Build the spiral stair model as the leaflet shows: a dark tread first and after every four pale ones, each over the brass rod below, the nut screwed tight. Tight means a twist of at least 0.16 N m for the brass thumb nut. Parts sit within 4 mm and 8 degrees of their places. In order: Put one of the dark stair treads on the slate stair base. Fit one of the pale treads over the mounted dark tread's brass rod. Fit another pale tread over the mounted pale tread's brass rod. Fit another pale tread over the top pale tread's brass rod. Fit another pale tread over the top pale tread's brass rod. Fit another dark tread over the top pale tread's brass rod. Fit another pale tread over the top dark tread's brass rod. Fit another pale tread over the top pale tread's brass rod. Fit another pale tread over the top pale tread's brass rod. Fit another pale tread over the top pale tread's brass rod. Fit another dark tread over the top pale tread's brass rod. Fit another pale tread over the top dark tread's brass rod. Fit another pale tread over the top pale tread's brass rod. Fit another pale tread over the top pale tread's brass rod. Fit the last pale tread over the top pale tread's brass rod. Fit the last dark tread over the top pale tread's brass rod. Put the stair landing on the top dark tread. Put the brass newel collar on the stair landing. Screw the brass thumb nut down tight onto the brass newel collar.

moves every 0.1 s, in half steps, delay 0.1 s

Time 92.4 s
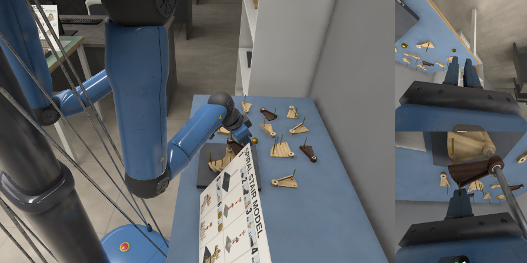C540 R542665424547586517465500594003e469615348 L461657491538585536431500573016e381616415

R499528498
R500516500
R500508500
hold
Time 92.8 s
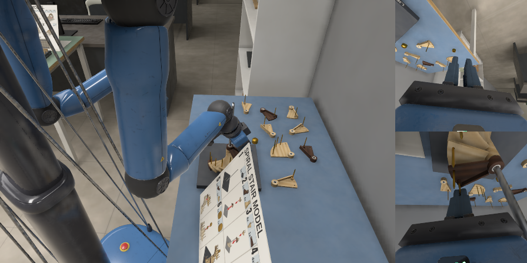C540 R542671424547586517466500594003e469615348 L461657491538585536431500573016e381616415

hold
hold
R499500498499500498513
hold
hold
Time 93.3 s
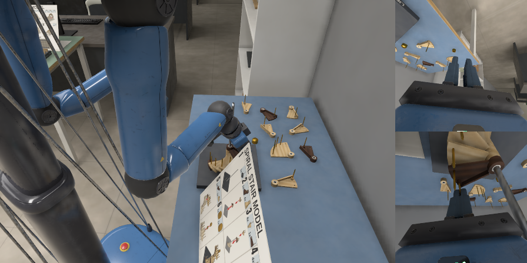C540 R542671424548586517466500594003e469615348 L461657491538585536431500573016e381616415

hold
hold
R501500502
R501488502
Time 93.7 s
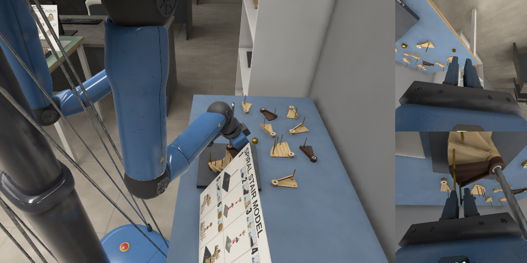C540 R542671424548586517466500594016e469615348 L461657491538585536431500573016e381616415

R500468500
R500450500
R500434500
R509422490499500503500
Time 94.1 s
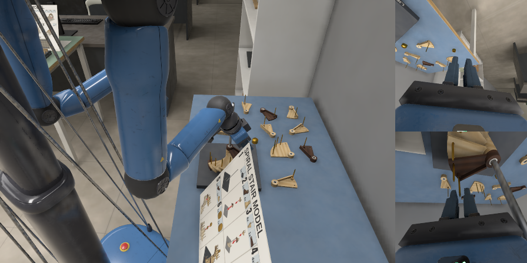C540 R542663424548586517466500594016e469615348 L461657491538585536431500573016e381616415

R526418471496500508500
R544434447496498512500
R558464427494498519500
R561490413493498520500
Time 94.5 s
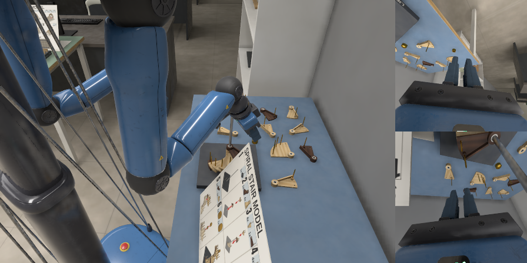C540 R548647415541590516465500594016e470616353 L461657491538585536431501573016e381616415

R559506405494496517500
R552518399491496516500
R547524397489498515500
R540530397487498516500
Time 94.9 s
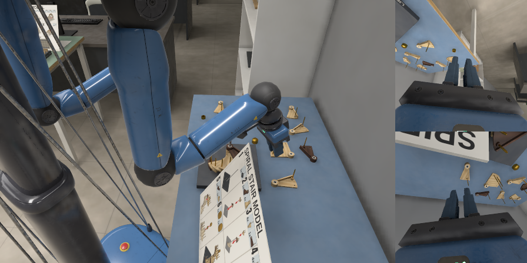C540 R562650391527596511462500593016e474616358 L461657491538585536431501573016e381616415

R533534396485498518500
R529538395483498523500
R522540393481498529500 L500500500
R514540394482500530500
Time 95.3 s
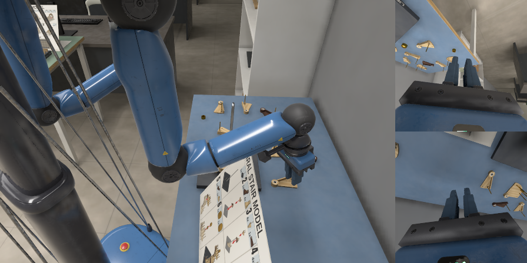C540 R568657371512599502460503592016e485616360 L461657491538585536431501573016e381616415

R508540397482500532500
R503542399482498537500
R496542399484498538500
R492542398486498537500
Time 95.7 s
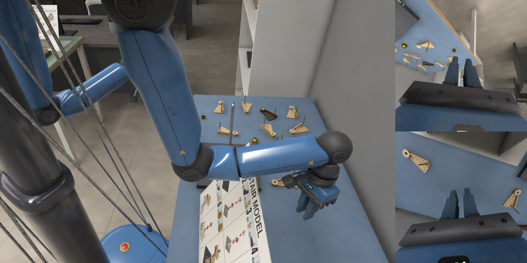C540 R569666349486598490458503591016e499613358 L461657491538585536431501573016e381616415

R487542398485498535500
R481546398487498533500
R477550400488496530500
R477548417491496521500
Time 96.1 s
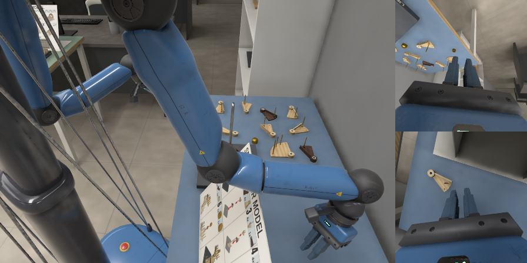C540 R566676326461590481456500590016e513609351 L461657491538585536431501573016e381616415

R483542444495498508500
R491528469
R496512489
hold
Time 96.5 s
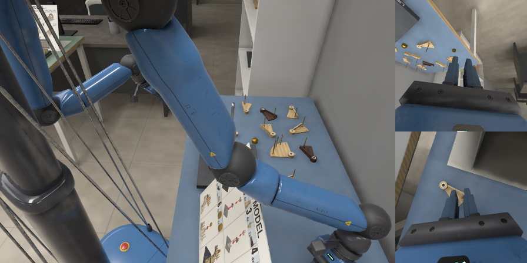C540 R563684315455587478455500590016e516607348 L461657491538585536431500573016e381616415

hold
hold
R499514498
R499530498
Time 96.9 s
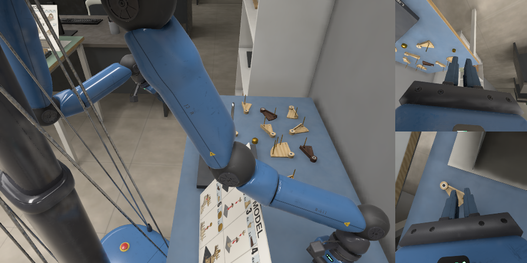C540 R563684316455587477455500589016e516607348 L461657491538585536431500573016e381616415

R499544498500502500500
R498550501
R500540500
R502524499
